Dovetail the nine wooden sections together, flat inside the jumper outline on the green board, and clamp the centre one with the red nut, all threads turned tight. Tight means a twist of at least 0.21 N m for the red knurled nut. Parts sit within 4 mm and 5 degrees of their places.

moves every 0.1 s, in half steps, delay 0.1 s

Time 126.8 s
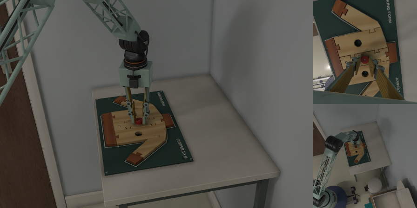C532 R475714566499600500598500483033e432545495

hold
hold
hold
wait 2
R500500500500466500500
R500500500500434500500
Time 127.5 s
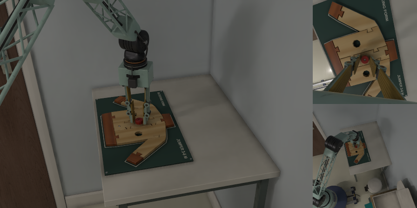C532 R475714566499600500598501480041e432545495

R500500500500422500500
R500500500500420500500
R500500500500422500500
R500500500500422500500
R500500500500420500500
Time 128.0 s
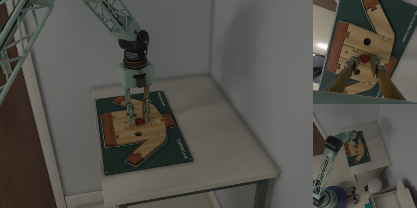C532 R475714566500600500589500545041e432545496

R500500500500420500500
R500500500501422502500
R500500500501422502500
R500502500500422500500
R498500501500422500500
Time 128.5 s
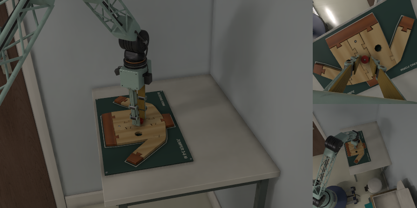C532 R475714566499600500533500594041e432545495

R500500500500422500500
R502500499500422500500
R500500500500422500500
R500500500500422500500
R500500500500422500500
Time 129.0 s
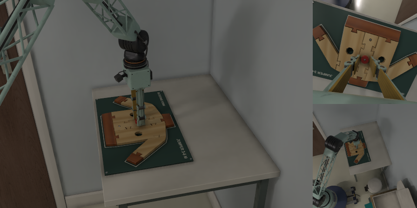C532 R475714566500600500453500588041e432545496

R500500500500422500500
R500500500501422502500
R500500500501420502500
R500500500500420500500
R498500501500422500500
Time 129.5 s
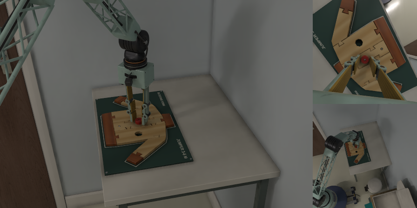C532 R475714566499600500405499532041e432545496

R500500500500422500500
R502500499500422500500
R499500498500422500500
R500500500500422500500
R500500500500422500500
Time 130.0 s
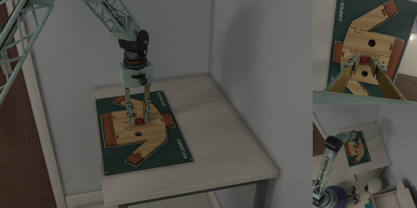C532 R475714566500600499406499465041e432545496

R500500500501422502500
R500500500501422502500
R500500500500422500500
R500500500502422499500
R500500500502422499500
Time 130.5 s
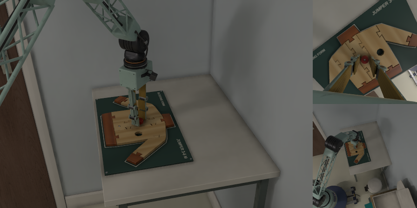C532 R475714566499600499455499411041e432545496

R500500500500422500500
R498500501500420500500
R500500500500422500500
R500500500500422500500
R500500500500434500500
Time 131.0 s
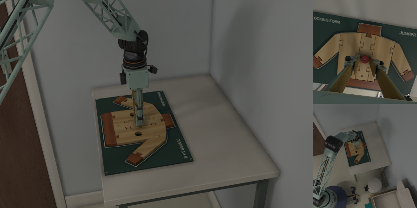C532 R475714566500600500529500404041e432545495

R500500500500454500486
R500500500501474502500
R500500500501488502500
R500500500500496500500
hold
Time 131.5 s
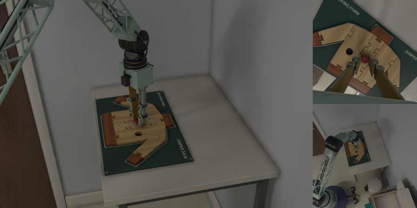C532 R475714566499600500564500423032e432545495

R500500500500500500494
hold
hold
R500500500500522500500
R500500500500554500500
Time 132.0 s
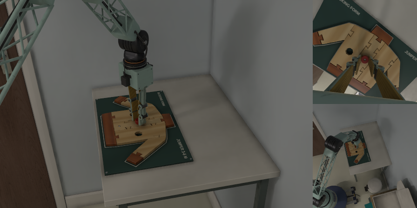C532 R475714566500600500562500422032e432545495

R500500500500572500500
R500500500500578500500
R500500500500578500500
R500500500500580500500
R500500500498578501500
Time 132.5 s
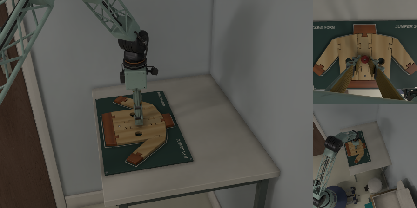C532 R475714566500600500490500401032e432545495

R500500500498578501500
R500500500500578500500
R500500500500580500500
R500500500498578501500
R500500500498578501500
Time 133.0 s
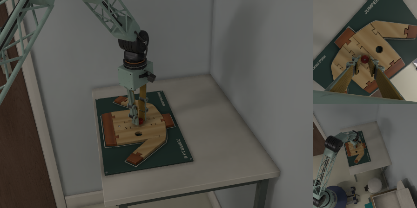C532 R475714566500600500425500434032e432545495

R499500498500578500500
R499500498500580500500
R499500498498580501500
R499500498498578501500
R499500498498578501500
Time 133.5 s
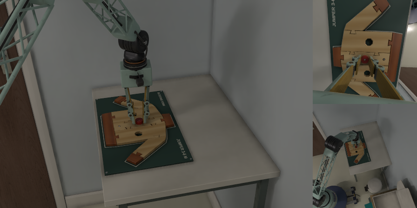C532 R475714566500600500400500497032e432545495

R499500498498578501500
R499500498498578501500
R499500498500578500500
R499500498500580500500
R499500498498580501500
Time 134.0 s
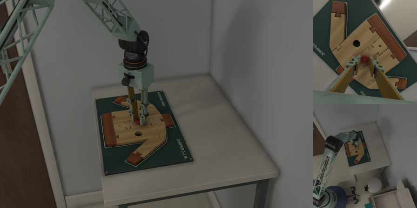C532 R475714566500600500425500566032e432545495

R497500499498578501500
R497498499498578501500
R497498499498578501500
R497498499498578501500
R497498499498564501500
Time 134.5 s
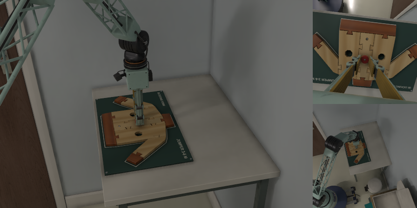C532 R475714566500600500491500600032e432545495

R498498501498544501500
R498498501498530501500
R498498501498526501500
R498498501498526501500
R498498501498526501500
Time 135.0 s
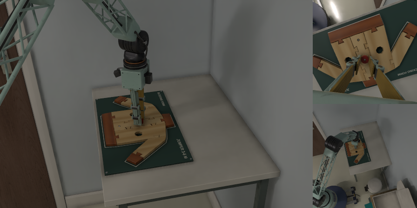C532 R475714566500600500528500596032e432545495

R498498501498526501500
R498498501498526501500
R498498501498526501500
R498498501501526502500
R498498501501526502500
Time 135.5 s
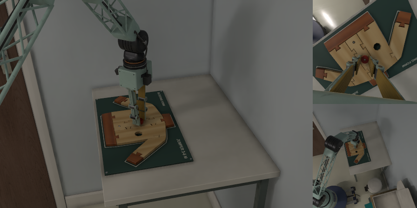C532 R475714566500600500552500586032e432545496

R498498501500526500500
R498498501498526501500
R500500500500498500500
hold
hold
